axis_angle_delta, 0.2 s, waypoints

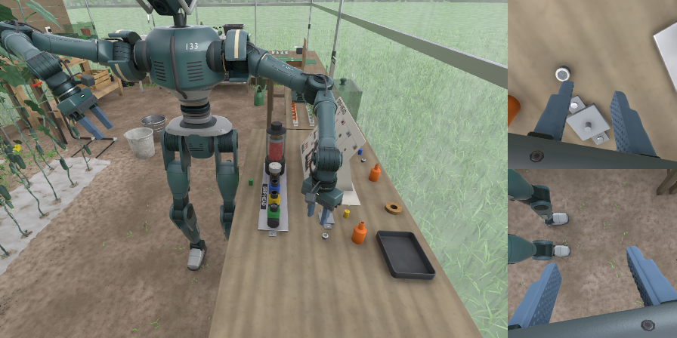R 381 -173 303, -6 43 -90, 99 16 1, 66. L 482 492 73, 0 -1 -100, -70 -71 0, 38. Base. Camera 1075 345 648, -82 -7 -56, -7 100 -1

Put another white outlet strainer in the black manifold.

right position: 0.0 0.0 0.0; rotation: 0.64 -0.16 -0.76 0.1
left position: 1.8 2.6 -1.9; rotation: 0.03 -0.07 1.00 7.3
base: 0.0 0.0 0.0
